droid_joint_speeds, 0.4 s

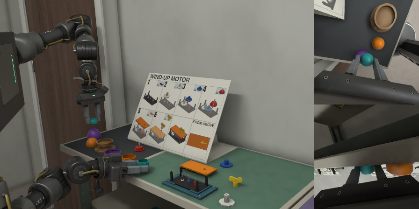R joints 11 21 -65 112 51 -29 6, 519 -86 820, 96 23 -17, -24 97 0, 37. L joints 110 43 -122 139 -67 -4 -59, 370 285 894, 0 0 -100, -86 -51 0, 38. Torso joints 703. Camera 404 -1105 1271, 17 96 -23, 98 -18 -6

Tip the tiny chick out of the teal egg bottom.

[0.00, 0.00, 0.00, -0.01, 0.00, 0.00, 0.01, 0.73, -0.01, -0.05, 0.02, -0.02, 0.01, 0.01, 0.03, 0.71, 0.000]
